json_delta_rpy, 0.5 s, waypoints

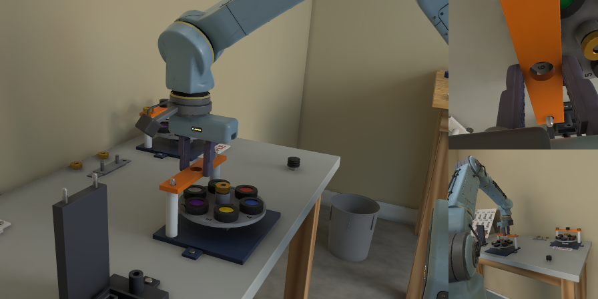R 569 248 99, 1 -1 -100, -100 -2 -1, 31. Base. Camera 224 867 367, 39 -86 -32, -90 -43 5

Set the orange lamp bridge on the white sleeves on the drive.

{"arm": {"position": {"x": 1.8, "y": 0.9, "z": 0.0}, "rotation": {"roll": -0.1, "pitch": 0.3, "yaw": -0.3}, "grip": 0.63}, "base": {"forward": -0.1, "left": 0.0, "turn_left": 0.0}}
